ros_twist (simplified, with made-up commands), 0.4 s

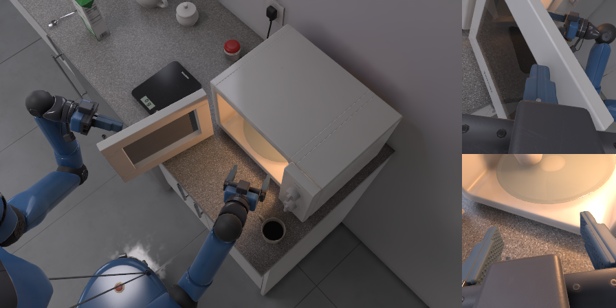R 697 -70 114, 78 44 -45, 51 -86 2, 94. L 476 264 246, 58 -76 -31, -66 -66 37, 0. Camera 384 -411 1287, 24 34 -91, 75 -66 -4

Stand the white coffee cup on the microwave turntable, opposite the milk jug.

right_twist: {linear: {x: -0.149, y: -0.170, z: 0.009}, angular: {x: -0.05, y: -0.03, z: 0.21}}
right_gripper: {position: 0.094}
left_twist: {linear: {x: 0.000, y: 0.000, z: 0.000}, angular: {x: 0.00, y: 0.00, z: 0.00}}
left_gripper: {position: 0.000}
